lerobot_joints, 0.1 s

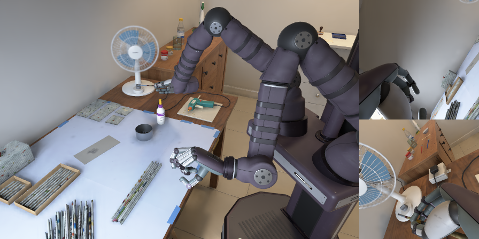R joints 4 42 -45 113 47 -42 89, 445 -695 131, 76 -59 -28, -65 -69 -32, 0, tips 14 36 139, 21 46 141, 4 44 141, -13 43 136, -27 45 120. L joints -60 62 -44 136 -4 -86 -3, 599 1 181, 79 -21 -57, -35 61 -71, 16, tips 15 -19 122, 16 -64 122, 7 -35 79, -9 -32 70, -22 -32 62. Torso joints 495. Camera 789 505 739, -31 -77 -56, -93 36 1
{"right_j1.pos": 3.7, "right_j2.pos": 42.4, "right_j3.pos": -45.2, "right_j4.pos": 112.7, "right_j5.pos": 47.1, "right_j6.pos": -41.6, "right_j7.pos": 88.6, "right_grip.pos": 0, "right_thumb_x.pos": 14.2, "right_thumb_y.pos": 36.2, "right_thumb_z.pos": 139.0, "right_index_x.pos": 20.9, "right_index_y.pos": 46.1, "right_index_z.pos": 140.7, "right_middle_x.pos": 3.6, "right_middle_y.pos": 44.4, "right_middle_z.pos": 140.5, "right_ring_x.pos": -12.6, "right_ring_y.pos": 42.6, "right_ring_z.pos": 136.1, "right_little_x.pos": -27.4, "right_little_y.pos": 45.1, "right_little_z.pos": 120.3, "left_j1.pos": -59.6, "left_j2.pos": 62.0, "left_j3.pos": -44.4, "left_j4.pos": 135.5, "left_j5.pos": -3.9, "left_j6.pos": -86.5, "left_j7.pos": -2.9, "left_grip.pos": 14, "left_thumb_x.pos": 14.9, "left_thumb_y.pos": -19.0, "left_thumb_z.pos": 122.0, "left_index_x.pos": 15.5, "left_index_y.pos": -64.2, "left_index_z.pos": 122.4, "left_middle_x.pos": 7.0, "left_middle_y.pos": -34.8, "left_middle_z.pos": 79.3, "left_ring_x.pos": -8.8, "left_ring_y.pos": -32.4, "left_ring_z.pos": 69.8, "left_little_x.pos": -22.3, "left_little_y.pos": -31.9, "left_little_z.pos": 62.5, "t1.pos": 494.9}

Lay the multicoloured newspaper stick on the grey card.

{"right_j1.pos": 1.0, "right_j2.pos": 36.7, "right_j3.pos": -45.9, "right_j4.pos": 117.5, "right_j5.pos": 35.6, "right_j6.pos": -42.1, "right_j7.pos": 87.5, "right_grip.pos": 0, "right_thumb_x.pos": 15.1, "right_thumb_y.pos": 40.0, "right_thumb_z.pos": 138.0, "right_index_x.pos": 21.1, "right_index_y.pos": 43.7, "right_index_z.pos": 139.8, "right_middle_x.pos": 3.9, "right_middle_y.pos": 43.6, "right_middle_z.pos": 139.7, "right_ring_x.pos": -12.6, "right_ring_y.pos": 42.6, "right_ring_z.pos": 136.2, "right_little_x.pos": -27.4, "right_little_y.pos": 45.0, "right_little_z.pos": 120.4, "left_j1.pos": -59.6, "left_j2.pos": 62.0, "left_j3.pos": -44.4, "left_j4.pos": 135.5, "left_j5.pos": -3.9, "left_j6.pos": -86.4, "left_j7.pos": -2.9, "left_grip.pos": 14, "left_thumb_x.pos": 14.9, "left_thumb_y.pos": -18.9, "left_thumb_z.pos": 122.0, "left_index_x.pos": 15.6, "left_index_y.pos": -64.3, "left_index_z.pos": 122.3, "left_middle_x.pos": 7.0, "left_middle_y.pos": -34.7, "left_middle_z.pos": 79.1, "left_ring_x.pos": -8.8, "left_ring_y.pos": -32.3, "left_ring_z.pos": 69.9, "left_little_x.pos": -22.3, "left_little_y.pos": -31.9, "left_little_z.pos": 61.9, "t1.pos": 494.9}
